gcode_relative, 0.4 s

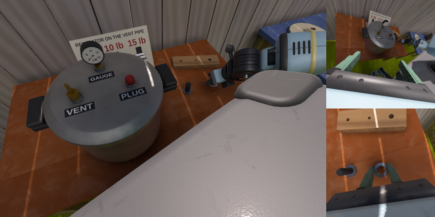R 422 -486 41, 45 -15 -88, -33 -94 -1, 38. L 273 239 478, 45 -62 -65, -59 -75 31, 110. Base. Head -36 57. Camera 182 -41 540, 44 -32 -84, -59 -81 0

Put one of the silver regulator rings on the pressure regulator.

T1 G91 G1 X35.2 Y70.6 Z38.6 A-0.4 B0.3 C11.6 S0.0
